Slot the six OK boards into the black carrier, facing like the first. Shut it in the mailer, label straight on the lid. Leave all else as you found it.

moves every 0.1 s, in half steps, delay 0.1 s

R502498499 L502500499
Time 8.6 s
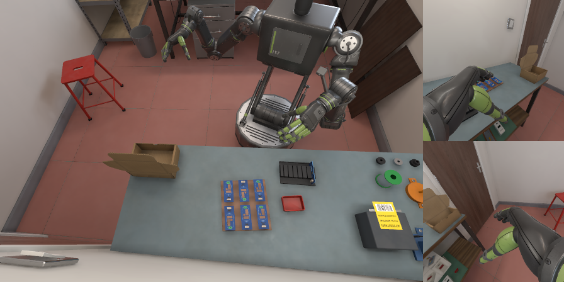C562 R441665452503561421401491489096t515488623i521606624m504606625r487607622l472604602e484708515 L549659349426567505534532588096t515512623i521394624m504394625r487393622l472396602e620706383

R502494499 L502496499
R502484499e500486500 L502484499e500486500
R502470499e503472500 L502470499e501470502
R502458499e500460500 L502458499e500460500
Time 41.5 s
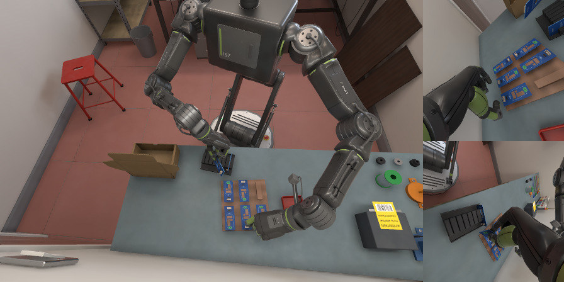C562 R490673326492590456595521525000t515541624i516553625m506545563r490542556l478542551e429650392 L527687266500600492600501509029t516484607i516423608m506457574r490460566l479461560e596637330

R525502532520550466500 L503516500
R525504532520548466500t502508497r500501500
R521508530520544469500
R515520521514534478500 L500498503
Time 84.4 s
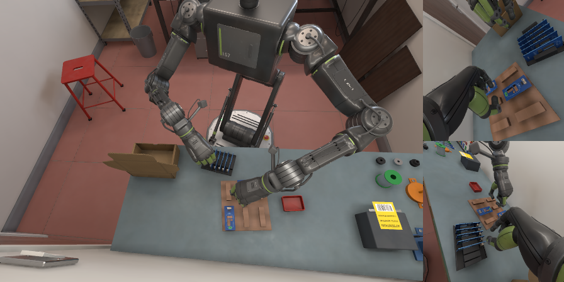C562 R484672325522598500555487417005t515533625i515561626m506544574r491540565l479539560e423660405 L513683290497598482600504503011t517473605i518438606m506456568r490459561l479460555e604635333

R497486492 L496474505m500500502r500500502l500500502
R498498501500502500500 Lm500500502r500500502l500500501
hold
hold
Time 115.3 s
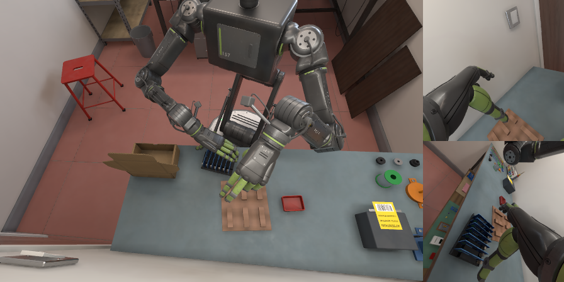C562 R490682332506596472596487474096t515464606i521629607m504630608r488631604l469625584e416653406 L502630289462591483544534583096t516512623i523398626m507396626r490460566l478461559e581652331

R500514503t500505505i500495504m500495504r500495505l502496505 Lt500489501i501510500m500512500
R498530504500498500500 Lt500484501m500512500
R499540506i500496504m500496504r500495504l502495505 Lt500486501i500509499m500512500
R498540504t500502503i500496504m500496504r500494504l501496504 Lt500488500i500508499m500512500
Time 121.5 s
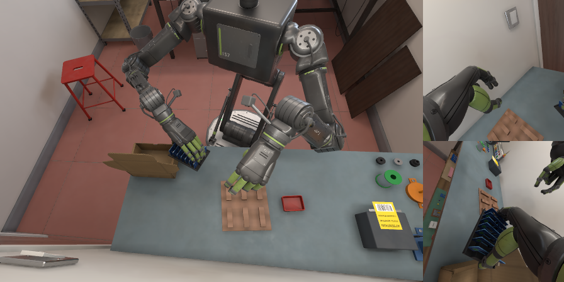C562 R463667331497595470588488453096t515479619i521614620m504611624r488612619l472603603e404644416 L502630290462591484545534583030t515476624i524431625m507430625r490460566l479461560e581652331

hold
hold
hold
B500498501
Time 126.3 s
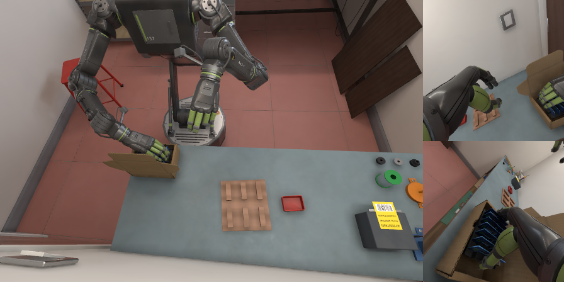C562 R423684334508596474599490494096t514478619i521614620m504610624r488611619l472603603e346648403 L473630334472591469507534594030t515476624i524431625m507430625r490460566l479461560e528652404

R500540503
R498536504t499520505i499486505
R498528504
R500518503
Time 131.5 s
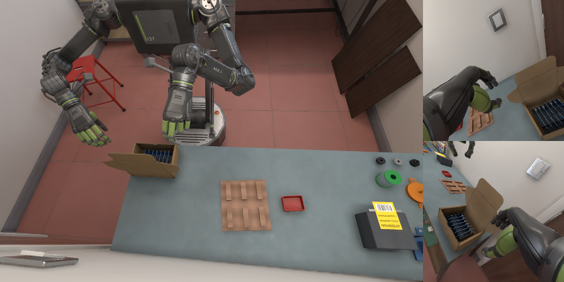C562 R385652341529594483544471415061t515505624i521580625m504581625r488580621l472573609e315640425 L453631327481594471507531595030t515476624i524431625m507430625r490460566l479461560e511647392

R467492457516556474500t500511500i500495500m500495500r500495500 L403500465502496489500
R477496453517558476500t500511500i500497500m500496500r500497500 L403500465502496489500e426446471
R480496450517558476500t500503500i500497500 L411500470503496491500e431444478
R483496451514556475500t501509498i500493499m500495499 L423498473501496492500e426456486
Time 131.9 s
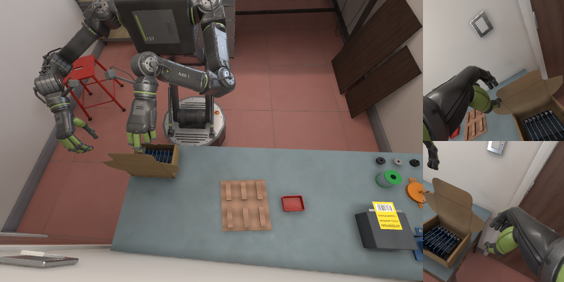C562 R377650331540590480498479402037t515519625i521570625m504571625r488571621l472572609e316641423 L431632320491596473507527596030t515476624i524431625m507430625r490460566l479461560e493637385

R487496460512548479500t500504500i500498500m500499500 L446500482501498494500e444472493
R489496471509536484500t501512498i500496499m500497499 L473498492500500497500
R497496485504520492500t499500501i500504501m500502501 L492498499
Ri500504500
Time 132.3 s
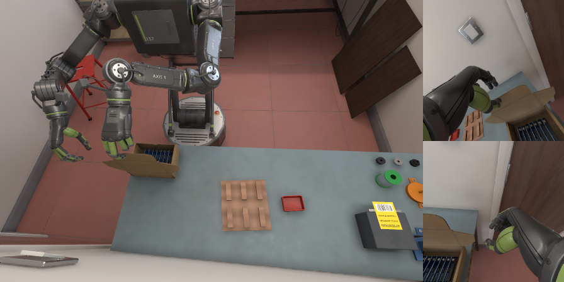C562 R373650321546585473461492408025t516527624i521566625m504568625r488570621l472572609e322642417 L418632315497597475507526596030t515476624i524431625m507430625r490460566l479461560e481630383

R501498502 L504498502
R501498502500500500500t500498500i500501500
hold
hold
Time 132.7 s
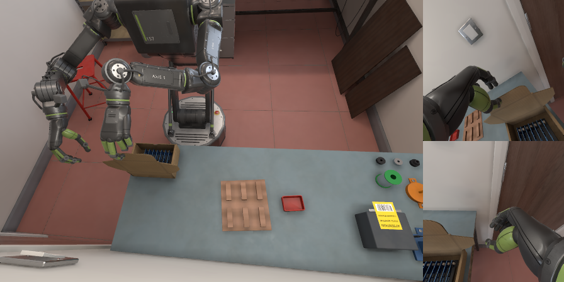C562 R373650321546585473458493409030t515525625i521569625m504570626r488570621l472572609e323642416 L418632315497597474507526596030t515476624i524431625m507430625r490460566l479461560e480630383

hold
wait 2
R505496504 L507498503
hold
hold
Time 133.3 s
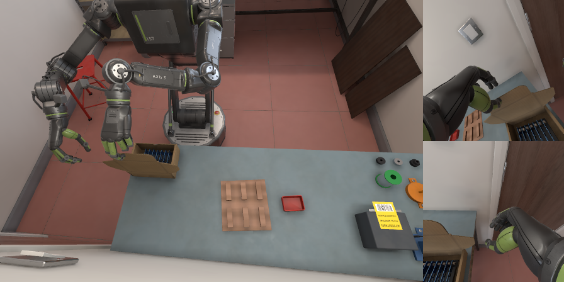C562 R373650321546585473458493409030t515524624i521569625m504570626r488570621l472572609e323642416 L418632315496597474507526596030t515476624i524431625m507430625r490460566l479461560e481630383

hold
L506512501
L510526500
L510536500500498500500
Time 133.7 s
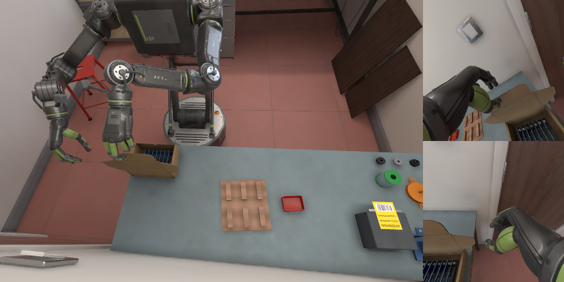C562 R373650321546585473458493409030t515524624i521569625m504570626r488570621l472572609e323642416 L419634315497597474507526596030t515476624i524431625m507430625r490460566l479461560e481631383

L507534500
L504530502
L502524503
L502514503
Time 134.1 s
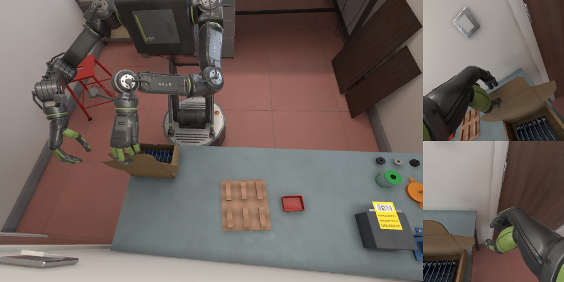C562 R373650321546585473458493409030t515524624i521569625m504570626r488570621l472572609e323642416 L420641315497597474506526596030t515476624i524431625m507430625r490460566l479461560e483636384

hold
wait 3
Lt500495500i500505500m500504500
hold
Li500505500m500504500
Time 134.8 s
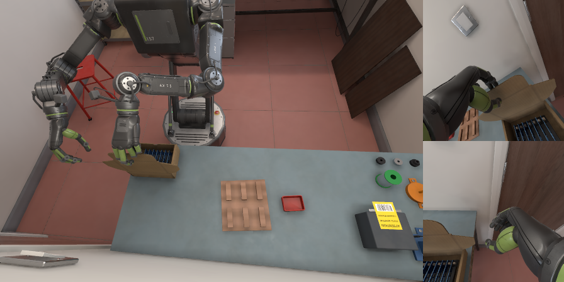C562 R373650321546585473458493409030t515524624i521569625m504570626r488570621l472572609e323642416 L420643315497597474506526596026t515474624i524433625m507432625r490460566l479461560e484638384

Lt500496500i500505500m500504500
Lt500496500i500505500m500504500
Li500505500m500504500
Lt500496500i500505500m500504500
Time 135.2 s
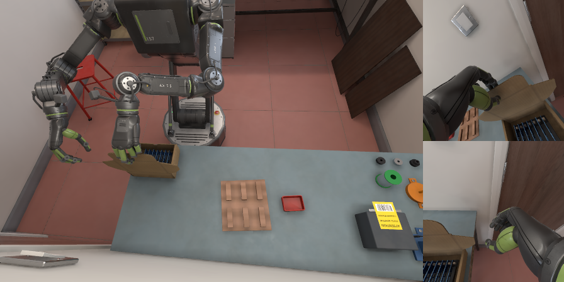C562 R373650321546585473458493409030t515524624i521569625m504570626r488570621l472572609e323642416 L420643315497597474506526596015t515468624i524440625m507437625r490460566l479461560e484638384

Lt500496500i500505500m500504500
Lt500496500i500506500m500504500
Lt500496500i500506500m500505500
Lt500496500m500505500
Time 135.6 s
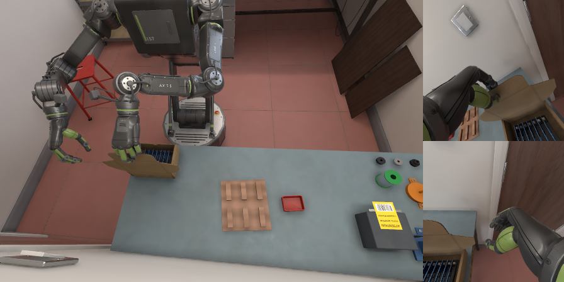C562 R373650321546585473458493409030t515524624i521569625m504570626r488570621l472572609e323642416 L420643315497597474506526596005t515464624i524446626m507442625r490460566l479461560e484638384

Lt500496500i500502499m500505500
Lt500499500i499503499m500502500
Lt501490496i498508497m499503498r500500499l500500499
Lt502479491i496513495m499508495r500500497l501500497
Lt503472487i495515493m499511493
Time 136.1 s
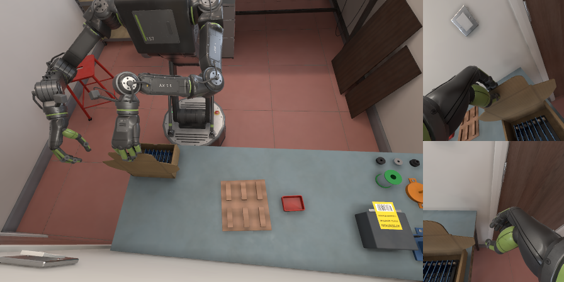C562 R373650321546585473458493409030t515524624i521569625m504570626r488570621l472572609e323642416 L420643315497597474506526596000t515462625i524448626m506447625r490460566l478461560e484638384

Lr500500497l501499497
Li498516493r500500497l501500497
Li502517493r500500497l500500498
Lr500500497l500500498
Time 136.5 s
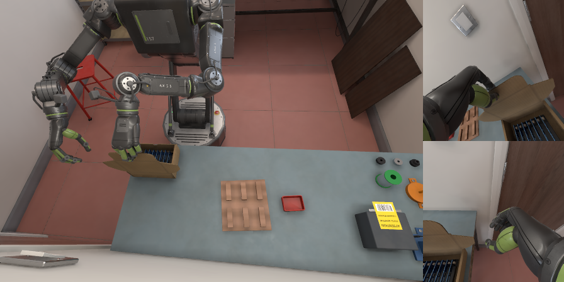C562 R373650321546585473458493409030t515524624i521569625m504570626r488570621l472572609e323642416 L420643315497597474506526596000t514461624i517449625m507448624r490460562l479460556e484638384

hold
Lt503474488i499516493r500499497l500499498
L502498503496500501500
L503498508486500500500t502474488i497514494l500499498
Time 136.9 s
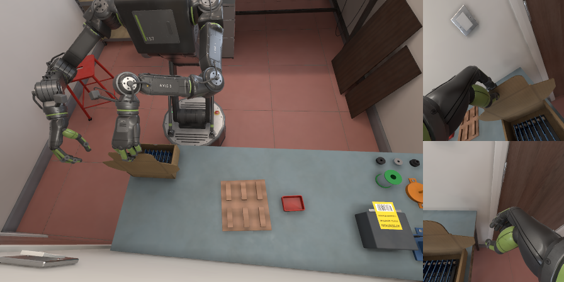C562 R373650321546585473458493409030t515524624i521569625m504570626r488570621l472572609e323642416 L420643315497597474506526596000t516461624i523449626m507448624r490460559l479460553e484638384

L505500514476500500500i494512495m498510495r500499499
L504504519467500501500
L505506521461500503500t501474488i497515493r499499499l500499499
L503506522458500503500
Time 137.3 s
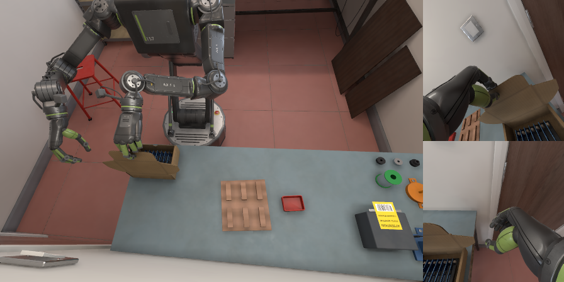C562 R373650321546585473458493409030t515524624i521569625m504570626r488570621l472572609e323642416 L420643316496591458506542591000t516460624i523448626m506448624r490459557l478459552e488643386

L505508521458500503500e534538520
L502510520458502503500i493513495r500499499
L504510519458500503500
L504512519458500503500
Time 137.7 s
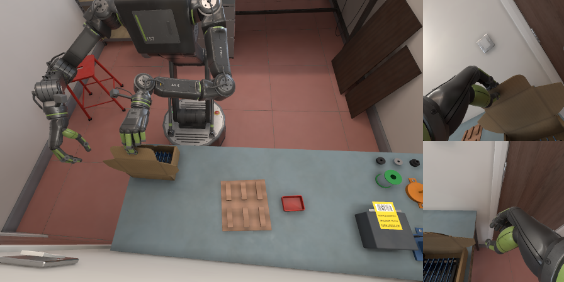C562 R373650321546585473458493409030t515524624i521569625m504570626r488570621l472572609e323643416 L420644320493574433505568573000t517461624i526448626m506448625r490458556l478458551e495652391

L505512518457500501500i496517492r500499500
L505512518457500501500e517530525
L505514518458500503500e513526522
L504516517456500504500e507526520
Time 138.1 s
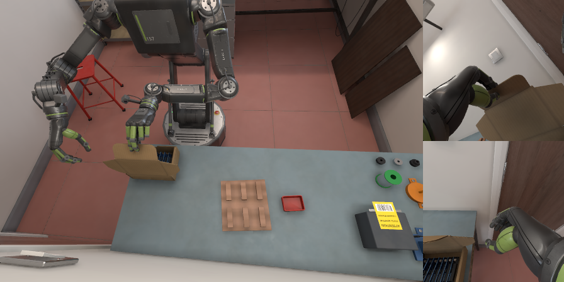C562 R373650321546585473458493409030t515524624i521569625m504570626r488570621l472572609e323642416 L421646323492549413504587549000t516461624i525448626m505448625r490457556l478458551e499660396

L502518513458500503500e500522517
L502520510458498503500e495518513
L503526505460498501500t500475488i494515493
L502534499466500500500
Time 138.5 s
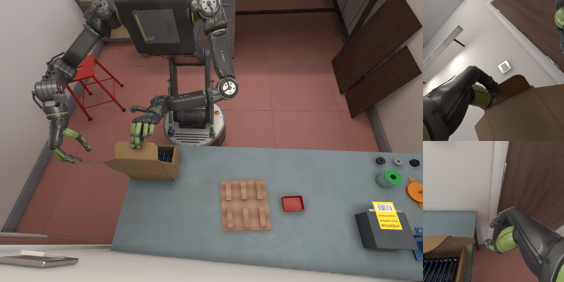C562 R373650321546585473458493409030t515524624i521569625m504570626r488570621l472572609e323642416 L421649326491520402501598520000t516460624i525448626m505448625r490457556l478458551e500665400

L502538496471500501500
L505540494477498502500t501477490i499519492m500512493
L507536495484498501500
L505524497493500500500
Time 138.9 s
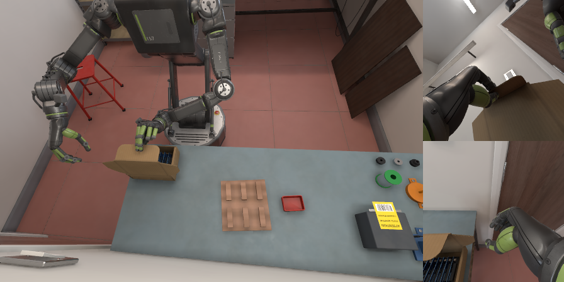C562 R373650321546585473458493409030t515524624i521569625m504570626r488570621l472572609e323642416 L420655326491497400500600497000t514459623i520447626m506447625r490457556l478458551e495668402

L503512498t500475488i496516493m498510495
hold
hold
hold
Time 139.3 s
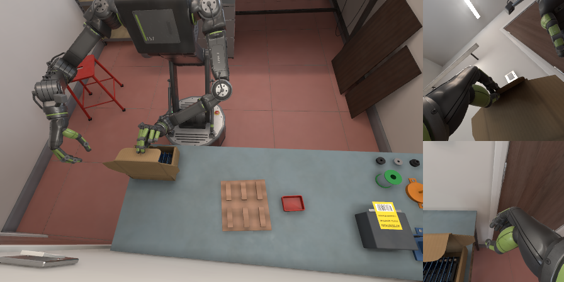C562 R373650321546585473458493409030t515524624i521569625m504570626r488570621l472572609e323642416 L421658326490492401500600492000t515461624i524449626m506448624r490457556l478458551e494668402

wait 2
Lt500486495i498508497m500505498
Lt501500500i500501500m500501500
Lt500502500i500498500m500498500
Lt500504500i501494501m500496500
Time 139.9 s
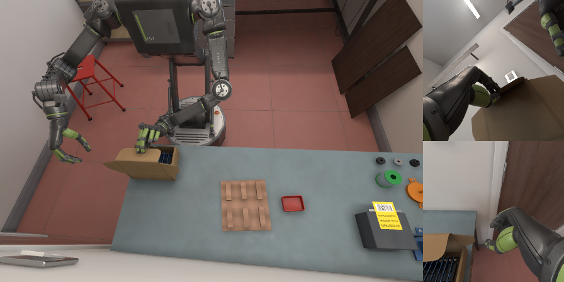C562 R373650321546585473458493409030t515524624i521569625m504570626r488570621l472572609e323643416 L421658326490492401500600492001t516462624i525447627m506447625r490457556l478458551e494668402

Lt499510500i499488499m500490500r500501502l500501501
Lt499513500i499482497m500484500r500500504l501503503
Lt500509500i500483495m500486500r500501505l500501504
Li499485496m500490500r500501503l500501503
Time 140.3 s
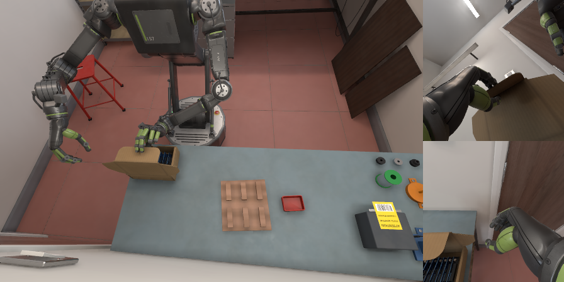C562 R373650321546585473458493409030t515524624i521569625m504570626r488570621l472572609e323643416 L421659325490493401500600493026t515473624i524432625m506432625r490457559l478460553e494669402

Lm500495500r500503504l500499504
Li499502501
L502496503i500508502m501502499r500501504
L503490505i501508502m501504499r500500502l500500501
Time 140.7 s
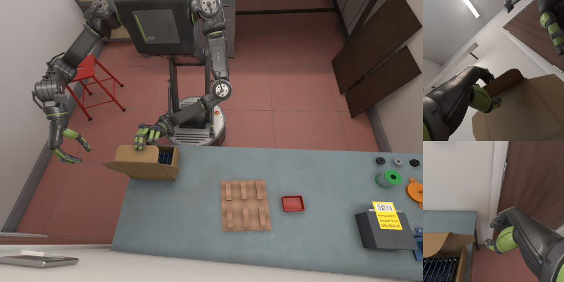C562 R373650321546585473458493409030t515524624i521569625m504570626r488570621l472572609e323642416 L421659325491493401500600493037t515475624i523423624m506423625r490460563l478459557e494669402

R503498500 L504486509i500507501m500504499r500500502
R506498501 L503480515i500506501m500504500
R510496500 L504478527i500505501m500504501l501501501
R516496499 L509476540501500502500i500504500r500499500l501501502
